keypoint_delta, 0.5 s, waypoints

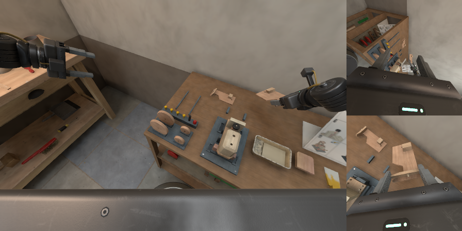R 484 417 381, 15 76 63, 91 -36 21, 72. L -318 288 435, 75 51 43, 44 -86 25, 71. Base. Head 0 55. Camera 1410, 0 82 57, 100 0 0

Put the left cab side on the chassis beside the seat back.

R421480508562536389512535440 L499501500 B500500500
